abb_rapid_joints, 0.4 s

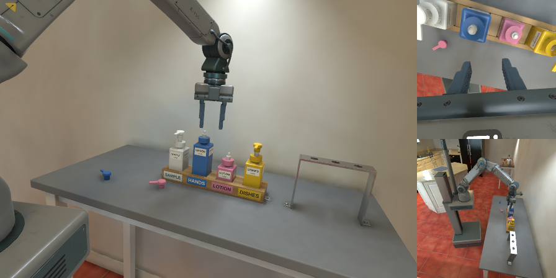R joints 16 38 -22 83 15 62 135, 557 -294 219, 0 0 -100, 7 -100 0, 47. Torso joints 569. Base. Camera -173 -338 367, 96 7 -26, 9 -99 8
MoveAbsJ [16.3,37.9,-22.0,83.5,15.1,61.7,134.7], vmax, fine, tool0;
g_MoveTo 47.3;
Set_torso [568.7];
Set_base [0.0,0.0,0.0];

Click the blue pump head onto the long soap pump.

MoveAbsJ [7.6,32.5,-19.3,94.7,12.3,55.4,131.3], vmax, fine, tool0;
